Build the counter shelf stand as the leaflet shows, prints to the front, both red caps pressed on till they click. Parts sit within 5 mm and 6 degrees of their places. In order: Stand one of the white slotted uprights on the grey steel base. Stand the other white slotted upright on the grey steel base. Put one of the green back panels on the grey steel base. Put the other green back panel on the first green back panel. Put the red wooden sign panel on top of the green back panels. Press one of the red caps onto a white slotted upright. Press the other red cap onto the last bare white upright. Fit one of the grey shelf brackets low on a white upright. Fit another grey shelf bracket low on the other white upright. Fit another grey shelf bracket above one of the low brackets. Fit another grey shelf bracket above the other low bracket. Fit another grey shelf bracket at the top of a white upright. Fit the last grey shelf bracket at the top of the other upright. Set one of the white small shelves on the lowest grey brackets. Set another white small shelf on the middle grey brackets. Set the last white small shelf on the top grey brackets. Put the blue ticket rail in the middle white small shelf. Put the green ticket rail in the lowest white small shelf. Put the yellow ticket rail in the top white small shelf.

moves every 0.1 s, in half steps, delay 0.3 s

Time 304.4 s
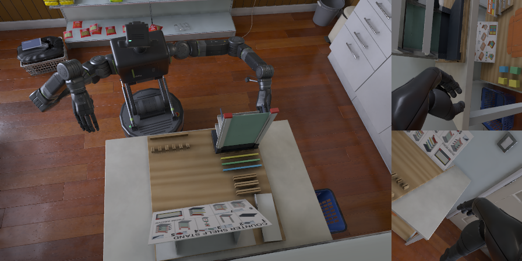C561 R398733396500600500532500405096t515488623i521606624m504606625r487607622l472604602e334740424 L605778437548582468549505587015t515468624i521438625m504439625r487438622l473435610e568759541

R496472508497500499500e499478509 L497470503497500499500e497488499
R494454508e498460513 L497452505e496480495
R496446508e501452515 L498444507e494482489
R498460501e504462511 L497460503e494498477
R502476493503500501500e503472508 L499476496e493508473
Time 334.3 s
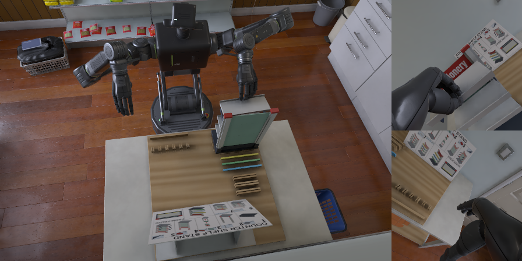C561 R437723412500600500515500401096t515488623i521606624m504606625r487607622l472604602e380730453 L557714415507590457497543590000t515459624i520446626m504447625r488448621l472449609e609691514

L501508502499504503500
L501516502497508503500
L501518502499508503500
L501514502
L499512503
L499512503
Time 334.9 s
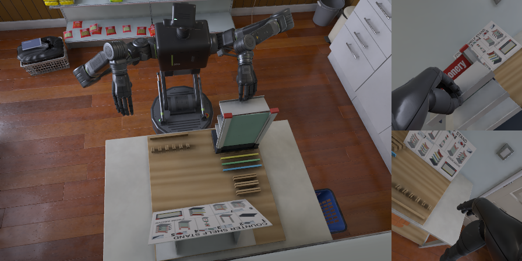C561 R437723412500600500515500401096t515488623i521606624m504606625r487607622l472604602e380730453 L557716415504590456500544590000t515459624i520446626m504447625r488448621l472449609e611694514

L500508500504500501500
L503504497511500503500
L504500492518500503500
L501498491520500504500
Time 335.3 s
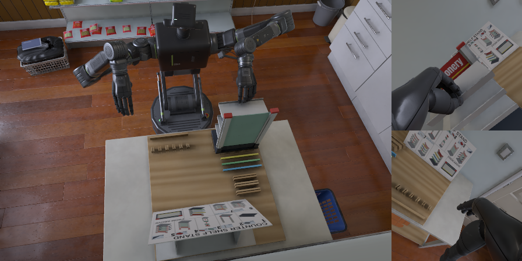C561 R437723412500600500515500401096t515488623i521606624m504606625r487607622l472604602e380730453 L557719415504590456501544590000t515459624i520446626m504447625r488448621l472449609e612695514

L500496487518500503500t500482492r500501500
L502498487513500502500
L503498484
L504500488
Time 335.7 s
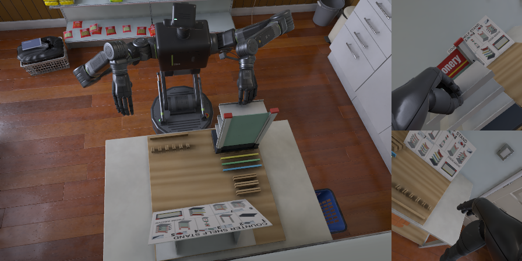C561 R437723412500600500515500401096t515488623i521606624m504606625r487607622l472604602e380730453 L557720413502595468500532595000t515459624i520446625m504447625r488449621l472449609e609692510

L502500493
hold
L501500502
hold
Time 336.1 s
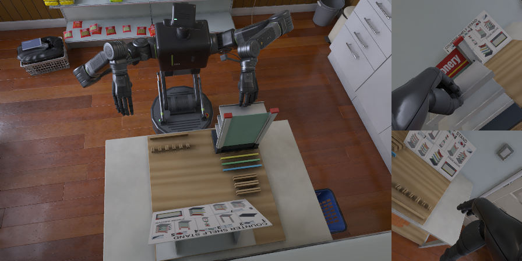C561 R437723412500600500515500401096t515488623i521606624m504606625r487607622l472604602e380730453 L557720411501596472500528596000t515460624i520446625m504447624r488449621l472449609e608691508

hold
Lt500481493i500514494m500502499
Lt500491497i500507497m500501499
Lt500501500i499500500m501500500r500499500
Li500499500m500499500l500499500
Lt500501500i500498500m500498500r500498500l500498500
Lt500501500i500498500m499497500r500497500l500497500
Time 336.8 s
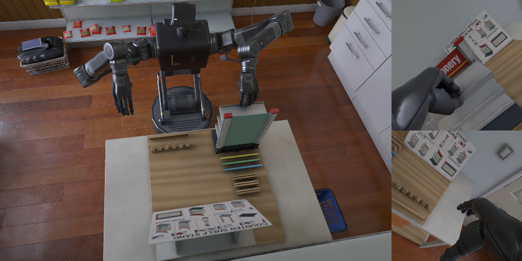C561 R437723412500600500515500401096t515488623i521606624m504606625r487607622l472604602e380730453 L557720411501596472500528596000t515460624i520446625m504447624r488449621l472449609e608691508

Lt500503500i500497500m500496500r500496500l500496500
Lt500506500i500493500m500494501r500491500l500492500
Lt500507500i501492500m500495501
Lt500504500m500496501l500493500
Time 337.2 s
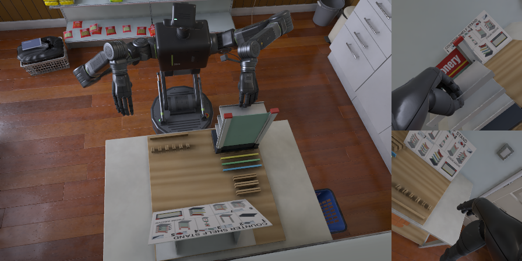C561 R437723412500600500515500401096t515488623i521606624m504606625r487607622l472604602e380730453 L557720411501596472500528596004t515463625i520444625m504445624r488446621l472446609e608691508

Lt500501500i501499500l500495500
hold
hold
Li500501500
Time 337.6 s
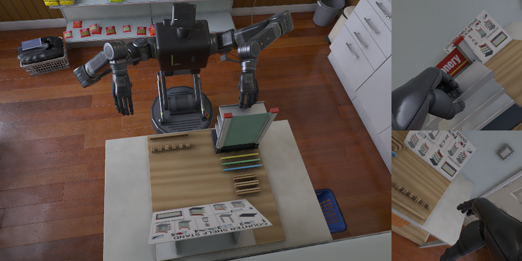C561 R437723412500600500515500401096t515488623i521606624m504606625r487607622l472604602e380730453 L557720410501596472500528596017t515469625i520436625m504439625r488438621l472438609e608691508

L501496502
L499488504
L500480506
L499474511e498500501
L497474518
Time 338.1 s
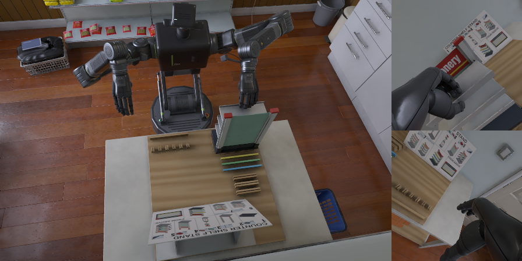C561 R437723412500600500515500401096t515488623i521606624m504606625r487607622l472604602e380730453 L557719411501596472500528596016t515469625i521438625m504438626r488438621l472435609e608691508

L494474540
L492474558
L492474558
L494472544
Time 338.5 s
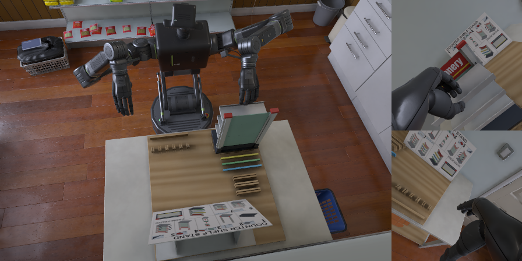C561 R437723412500600500515500401096t515488623i521606624m504606625r487607622l472604602e380730453 L557715414501596472500528596016t515469625i521438625m504438626r488438621l472435609e608691510

L497458522
L499444503
L501438489
L503444484
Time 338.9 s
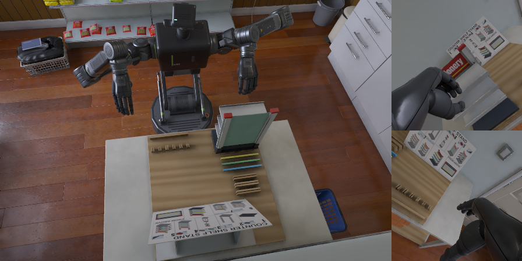C561 R437723412500600500515500401096t515488623i521606624m504606625r487607622l472604602e380730453 L556709423501596471500529596016t515469625i521438625m504438626r488438621l472435609e608690516

L504454486
L503466491
L501480496
L500492500
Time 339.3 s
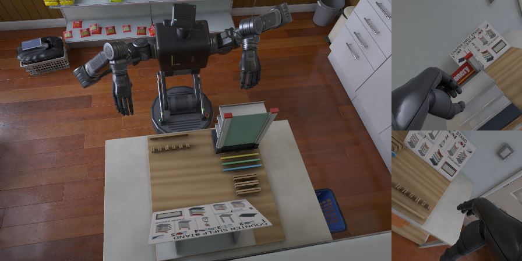C561 R436723412500600500515500401096t515488623i521606624m504606625r487607622l472604602e380730453 L556698420501596472500528596016t515469625i521438625m504438626r488438621l472435609e604686514

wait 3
Lt500505501i500492502m500504497r500501500
Lt499519502i498478503m501515483r501512491l502507497
Lt500533501i496467501m502520464r502522473l507522485
Lt501536498i495467497m502512462r502519458l507525469
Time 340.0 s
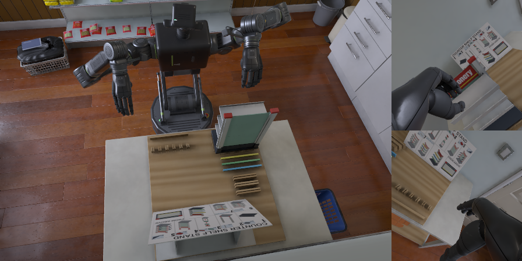C561 R437723412500600500515500401096t515488623i521606624m504606625r487607622l472604602e380730453 L556695419501596472500528596016t515469625i521438625m504438625r488438621l472435609e603685513

Lt501526496i496478495m501503472r501510461l504516457
Lm500500486r501501477l500504468
Lr500499488
Li500497499m500499496r500499494l500499495
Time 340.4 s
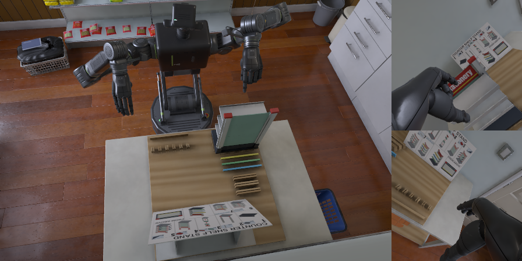C561 R437723412500600500515500401096t515488623i521606624m504606625r487607622l472604602e380730453 L556695419501596472500528596060t515504625i516401626m506458586r490461585l479461585e603685513

B501500501
Lm500499498 B509502506
B521506514
B535511523
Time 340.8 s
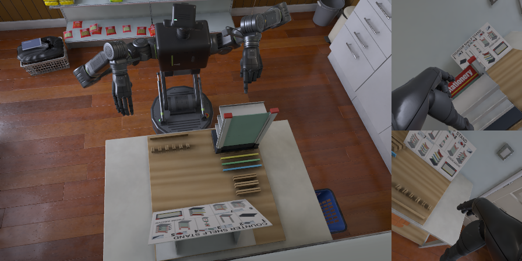C561 R437723412500600500515500401096t515488623i521606624m504606625r487607622l472604602e380730453 L556695419501596472500528596071t515512623i515396624m506457576r490460567l478461560e603685513

B546514529
L510504491 B553515534
B553516535
B549515532
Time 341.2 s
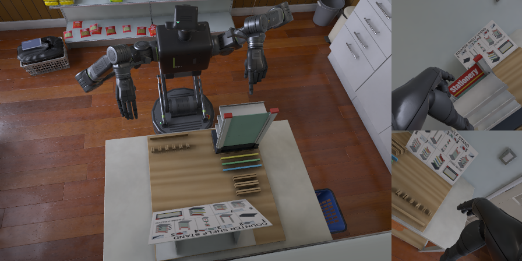C561 R447723401500600499520499402096t515488623i521606624m504606625r487607622l472604602e391730434 L565695414503596471495529596072t515512623i515395624m506457575r490460566l479461560e610685508

B542513527
B530509520
B516504511
hold
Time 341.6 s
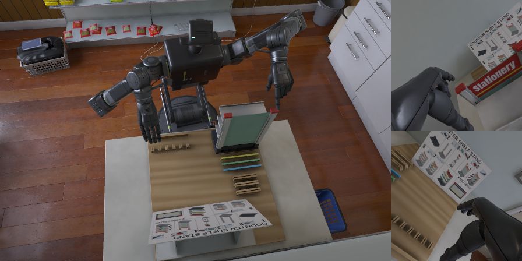C561 R471724376500600500529500404096t515488623i521606624m504606625r487607622l472604602e411730406 L588696400505596472486528595072t515512623i515395624m506457575r490460566l479461560e622685500

hold
hold
hold
L506504494
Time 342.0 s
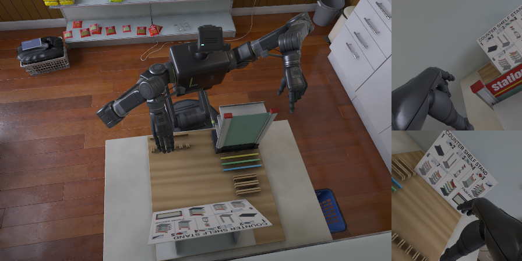C561 R478723370500600500532500405096t515488623i521606624m504606625r487607622l472604602e415730401 L595695398506596472483529594072t515512623i515395624m506457575r490460566l479461560e625685499

hold
hold
hold
hold
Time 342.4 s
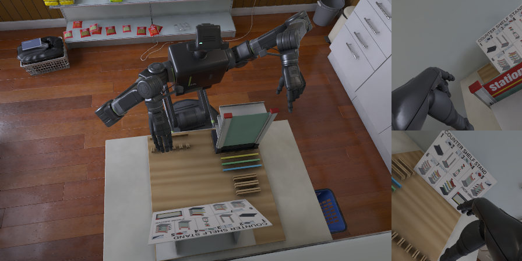C561 R478724370500600500532500405096t515488623i521606624m504606625r487607622l472604602e415730401 L594696398506596472483528594072t515512623i515395624m506457575r490460566l479461560e624685499

hold
R500502500 L500502500
R501516497e504518492 L501516497e489502506
R501534497503500501500e502534487 L503536495503500501500e482512510
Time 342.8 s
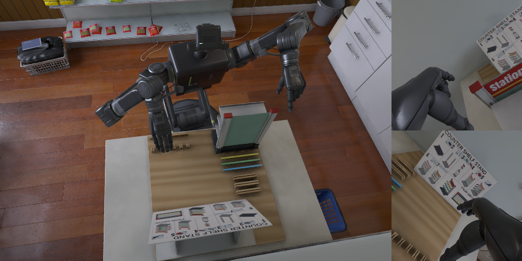C561 R478723370500600500532499405096t515488623i521606624m504606625r487607622l472604602e415730401 L594695398506596472483529594072t515512623i515395624m506457575r490460566l479461560e624685499

R501548497e501546485 L503548495e482528508
R500542500e496542489 L502544499500500500500e487538506
R499528504497500499500e495532491 L498528507e489534510
R497506511 L497506516497500499500e488516515
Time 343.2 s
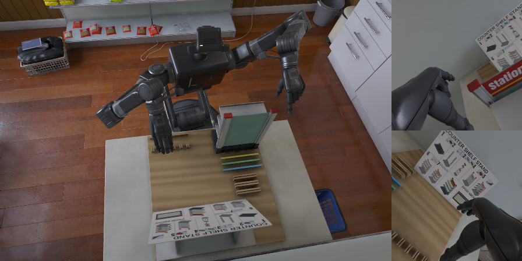C561 R478729370500600501532501405096t515488623i521606624m504606625r487607622l472604602e415736399 L595701397506596473483527595072t515512623i515395624m506457575r490460566l479461560e622687500

R497492511 L496490514e489500512
hold
R501500502500500500500 L501500502
L502502499500500500500
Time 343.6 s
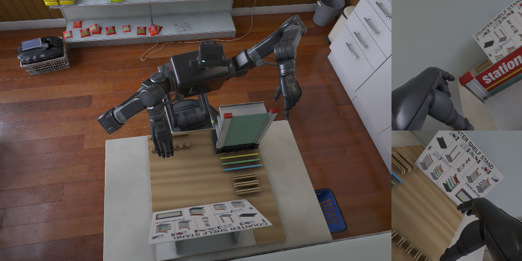C561 R478733370500600500532500405096t515488623i521606624m504606625r487607622l472604602e415740398 L595706398506596472483528594072t515512623i515395624m506457575r490460566l479461560e620692503

hold
L501502504501500502500t500496501i500504501
L507506508500500506500t500490501i500510501
L514516510501500515500t500488501i500512501
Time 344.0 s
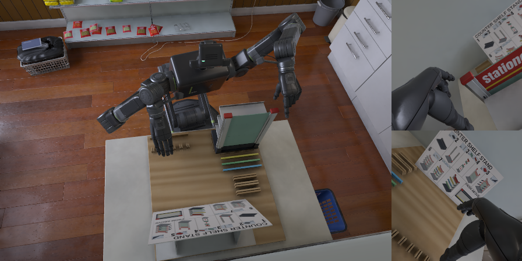C561 R478733370500600500532500405096t515488623i521606624m504606625r487607622l472604602e415740398 L594705398506596472483528594072t515512623i515395624m506457575r490460566l479461560e620692503

L525528511502500520500t500487501i500510500
L529544505503502528500t500488500i500510500
L531562492505502534500t500488500i500511500
L528580476506500536500t500489500i500511500
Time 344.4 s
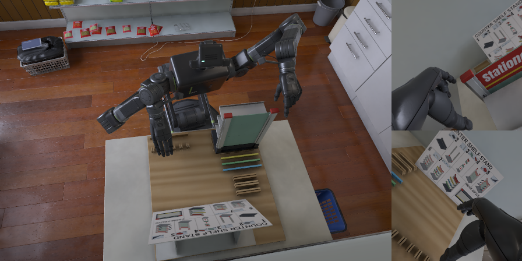C561 R478733370500600500532500405096t515488623i521606624m504606625r487607622l472604602e415740398 L595707399502596472482527594057t515503624i515406626m506457575r490460566l479461560e622693504

L521590455507500535500t500489500i500511500
L515596442507500534500t500490500i500512500
L510596434507500529500t500491500i500513500
L503594432507498527500t500491500i500513500
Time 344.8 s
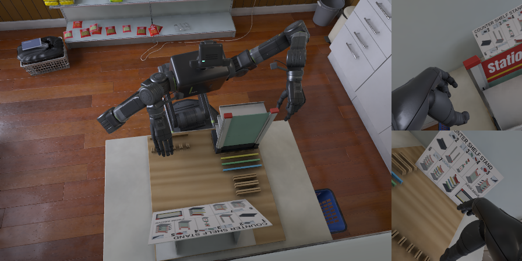C561 R478733370500600500532500405096t515488623i521606624m504606625r487607622l472604602e415740398 L601721396478595476477519596034t515487625i515420626m506457575r490460566l479461560e632704502

L500594430505500528500t500490500i500506500
L498594431504502530500t500495499i500503499
L497594434505504534500t501489497i502514496m500500498r500499498l500500499
L494592437506504536500t500497500i500503500m501500500r500499500l501500500
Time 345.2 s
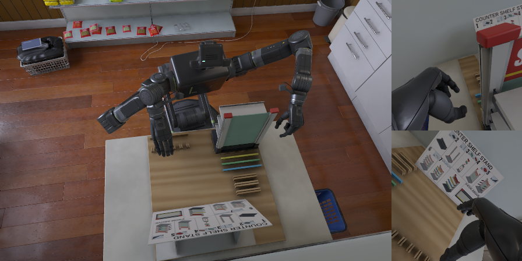C561 R478733370500600500532500405096t515488623i521606624m504606625r487607622l472604602e415740398 L601741383459589481474508596015t515476625i515435626m506457574r490460566l479461560e636710490

L491584446504506537500
L489572459502506533500t499502501i499496501m500500501r500500501l500500501
L484562471501506527500t501489497i502511496m500500498r500500498l500500499
L479552480501506521500t500499500i500499500m499500500r500501500l499500500
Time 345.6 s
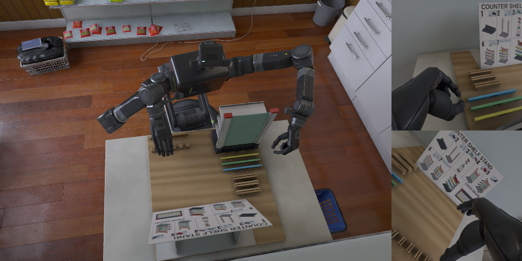C561 R478733370500600500532500405096t515488623i521606624m504606625r487607622l472604602e415740398 L600760369438577487476497597003t516467624i516443625m506457574r490459566l479461559e640722476

L477540487500504513500l500501500
L481526494500500506500m500500501r500500501l500500501
L489512499499500503500
hold
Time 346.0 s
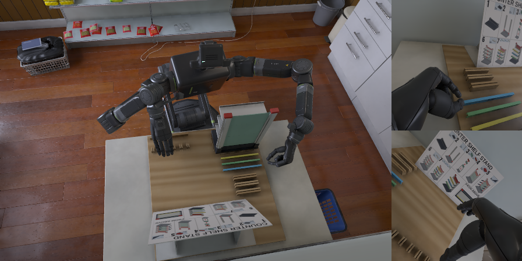C561 R478733370500600500532500405096t515488623i521606624m504606625r487607622l472604602e414740398 L596772363425565491481492598000t516464623i517444624m506457573r490460566l478461559e641733469

hold
hold
L492502503
L486508502
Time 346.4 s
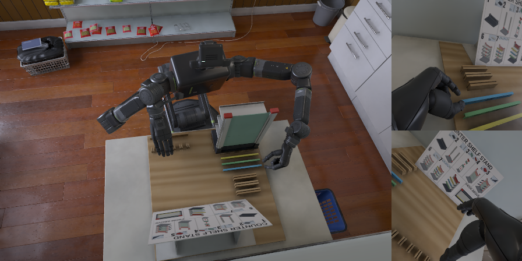C561 R478733370500600500532500405096t515488623i521606624m504606625r487607622l472604602e414740398 L594774363424564491482492598004t515467624i516440625m506457574r490460566l478461560e641734468

L477516501500498500500
L477520499
L479518499
L485514501
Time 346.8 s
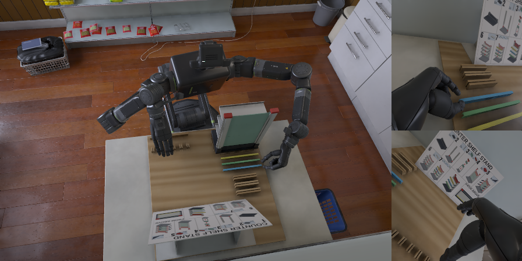C561 R478733370500600500532500405096t515488623i521606624m504606625r487607622l472604602e414740398 L592776363424564490481492598004t515467624i516440625m506457574r490460566l478461560e641734468

L492506501
L496502501
hold
hold
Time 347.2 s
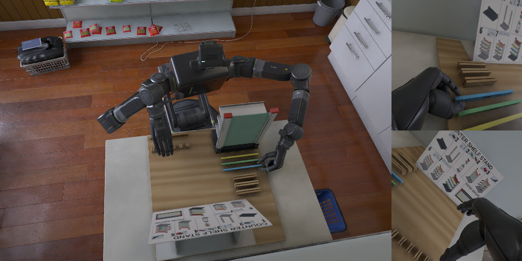C561 R478733370500600500532500405096t515488623i521606624m504606625r487607622l472604602e414740398 L589780362424564490481492598004t515467624i516440625m506457574r490460566l478461560e640734466

Lt500497500i500502500
Lt500495500i500504500
hold
Lt499500500i500504500
Lt500501500i501504500
Li501505500
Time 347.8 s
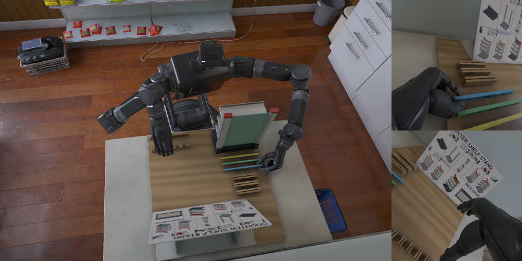C561 R478733370500600500532500405096t515488623i521606624m504606625r487607622l472604602e414740398 L588780362424564490481492598000t515465625i516442625m506457574r490460566l478461560e640734466

L499498503t500494499i500503499r500500499l501500499
Lt501488497i501506497m500500497r500500497l501500497
Lt501484495i502510495
Lt501487495i502511495m500500497r500500497l501500497
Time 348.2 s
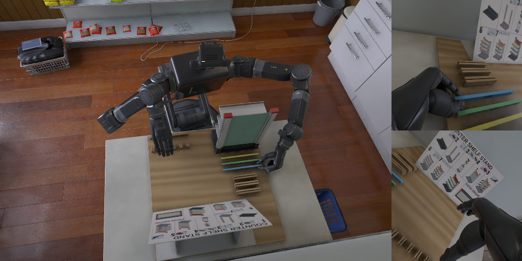C561 R478733370500600500532500405096t515488623i521606624m504606625r487607622l472604602e414740398 L589780362424564490481492598000t515466625i517445626m506457574r490460566l478461560e640734466

Lt501487495i502513495m500500497r500500497l501500497
Lm500500497r500500497
Lt501487496i502512496m500500497r500500497l500500498
Lm500500497r500500497l500500498
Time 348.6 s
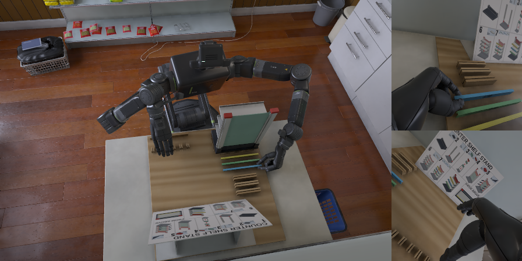C561 R478733370500600500532500405096t515488623i521606624m504606625r487607622l472604602e414740398 L588780362424564490481492598000t515462624i516445625m506457571r490460563l479461556e640734466

L501494502
L501488502m500500497r500499498l500499498
L501478502
L505468503
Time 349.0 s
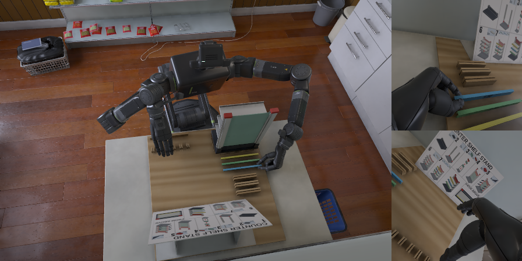C561 R478733370500600500532500405096t515488623i521606624m504606625r487607622l472604602e414740398 L588780362424564490481492598000t515463624i516445625m507456567r491460559l479461553e640734466

L514458504m500499498r499499499l500499499
L530452507
L541452510
L546462510r500499499l500499499
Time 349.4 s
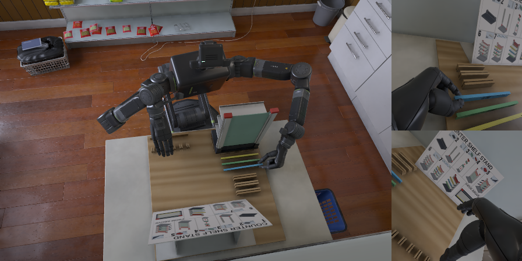C561 R478733370500600500532500405096t515488623i521606624m504606625r487607622l472604602e414740398 L590774362424564490481492598000t515463624i516445625m507456564r490459557l479459552e640732467

L556466511500498500500
L572466514500494500500
L589464521498492501500
L600464530498492501500
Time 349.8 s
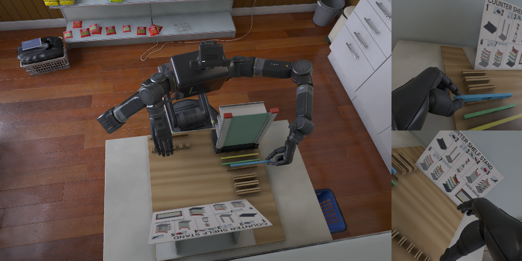C561 R478733370500600500532500405096t515488623i521606624m504606625r487607622l472604602e414740398 L599767364424564490480492598000t515462624i516445625m507455563r490458556l478458551e642732471

L605466539498492501500
L602468548498492501500
L597470559501494502500
L590470569501494502500
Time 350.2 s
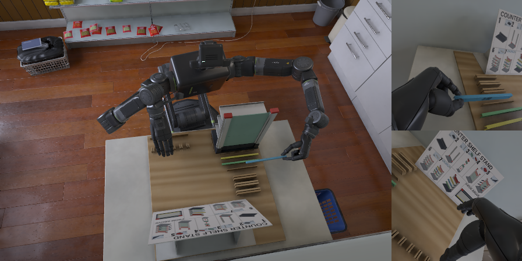C561 R478733370500600500532500405096t515488623i521606624m504606625r487607622l472604602e414740398 L618760369424564485475493597000t515462624i516445625m507455563r490458556l478458551e644733479

L576472582
L563474595499498503500
L543476606
L526478611501500504500
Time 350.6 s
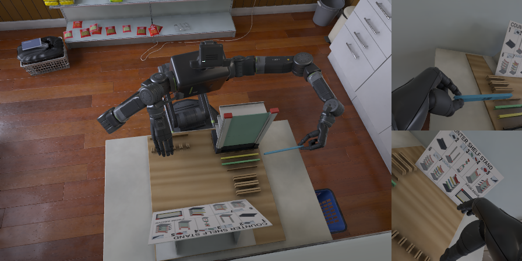C561 R478733370500600500532500405096t515488623i521606624m504606625r487607622l472604602e414740398 L637754382424563481471493595000t515462624i516445625m507455563r490458556l478458551e647735490

L508480615501502504500t503488496r500499499
L493480614501504504500
L476480613501506504500
L459478606502506506500
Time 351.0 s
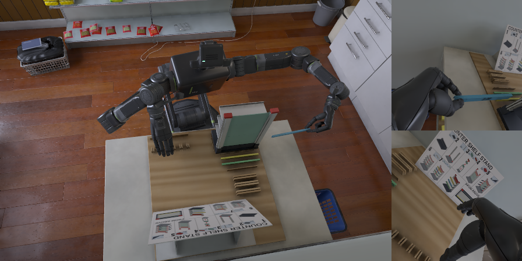C561 R478733370500600500532500405096t515488623i521606624m504606625r487607622l472604602e414740398 L644750404423561481470493595000t515462624i516445625m507455563r490458556l478458551e649742507

L441476595502506506500
L422472583502506506500
L406472558502506506500
L392470531500506506500
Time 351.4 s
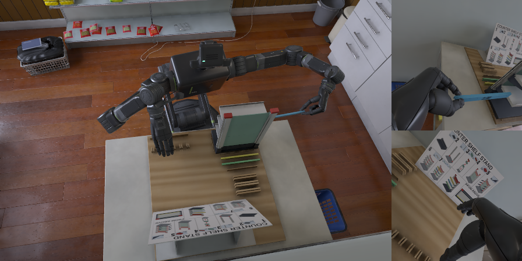C561 R478733370500600500532500405096t515488623i521606624m504606625r487607622l472604602e415740398 L637746425420558483473491596000t516462624i516445625m507455563r490457555l478458550e647755522

L386468506500504506500
L386468487500504506500
L388470472500502506500
L390472460500502506500
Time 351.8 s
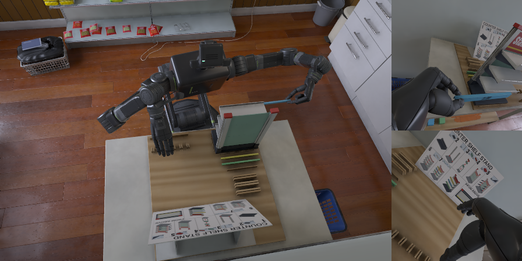C561 R478733370500600500532500405096t515488623i521606624m504606625r487607622l472604602e415740398 L617741433418555485476490597000t516462624i516445625m507455563r490457555l478458550e645761526

L399476455500500506500
L408480452
L422486456499498504500
L436492460e504454461
